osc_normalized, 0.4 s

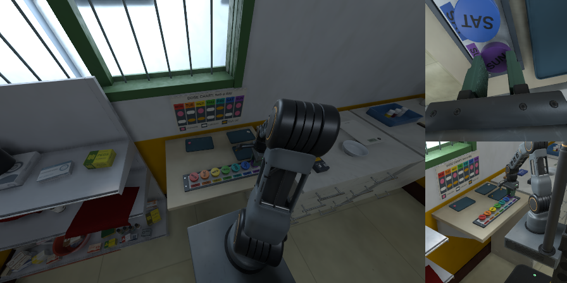R 361 -203 51, 0 1 -100, 97 -23 0, 28. Base. Camera 16 142 649, 66 -21 -72, -30 -95 0

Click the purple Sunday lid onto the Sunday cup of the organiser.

[0.001, 0.004, -0.111, 0.000, 0.000, 0.000, 0.40, 0.000, 0.000, 0.000]
